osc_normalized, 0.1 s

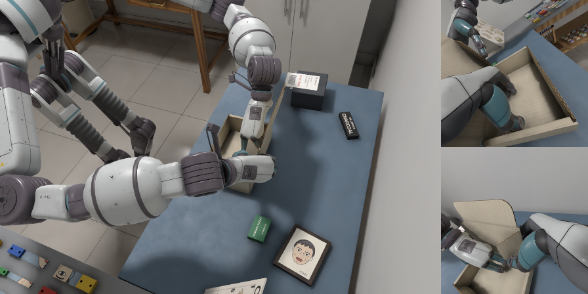R 779 -191 137, -29 67 -69, 96 22 -19, 27, tips 21 34 154, 30 81 155, 6 81 155. L 727 -72 23, 1 -1 -100, -19 98 -1, 64, tips 22 -16 153, 30 -100 155, 6 -101 155. Base. Camera 973 -712 881, -31 55 -78, 91 40 -8

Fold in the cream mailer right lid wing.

[-0.002, -0.021, -0.002, 0.000, -0.024, -0.002, 0.25, 0.000, -0.028, 0.000, 0.000, 0.026, 0.001, 0.000, 0.021, 0.000, 0.000, 0.000, 0.000, 0.000, 0.000, 0.000, 0.18, 0.000, 0.000, 0.000, 0.000, 0.000, 0.000, 0.000, 0.000, 0.000, 0.000, 0.000, 0.000]
